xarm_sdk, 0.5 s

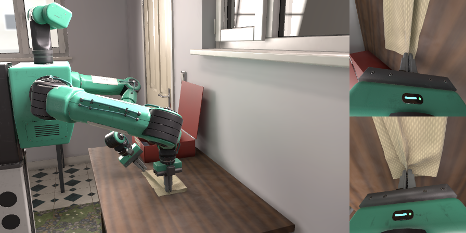R 496 -179 19, 0 0 -100, 100 7 0, 3. L 447 58 26, 62 -1 -79, -79 -1 -62, 2. Base. Camera 130 -1332 618, 32 92 -23, 94 -33 -2
right.set_servo_cartesian([496.0, -178.7, 19.0, 179.9, -0.2, 93.8])
right.set_gripper_position(20)
left.set_servo_cartesian([447.5, 57.9, 25.8, -141.8, -0.5, -89.9])
left.set_gripper_position(14)
base.move(0.0, 0.0, 0.0)

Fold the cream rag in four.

right.set_servo_cartesian([493.7, -178.7, 17.2, 180.0, -0.2, 93.8])
right.set_gripper_position(136)
left.set_servo_cartesian([446.8, 59.1, 25.9, -141.5, -0.2, -89.9])
left.set_gripper_position(130)
base.move(-0.2, 0.2, 0.0)
